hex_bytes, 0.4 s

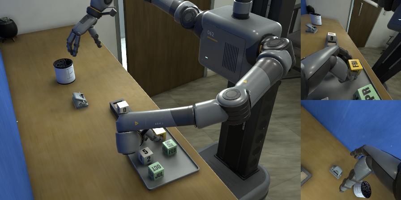R -270 574 1191, 0 100 0, -82 0 -57, 96, tips 17 -13 122, 29 106 123, 6 107 125, -18 107 121. L 16 808 920, 68 64 34, 44 1 -90, 35, tips 17 -20 123, 26 -71 125, 6 -71 124, -13 -41 64. Base. Camera 836, -1 57 82, 100 1 0

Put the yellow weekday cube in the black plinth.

8008008008008008000008008008008008008008008008008008008008C87746E37F96037FDCB38007E67FC7FA8327F880081A7FD7FF8007DE800800800
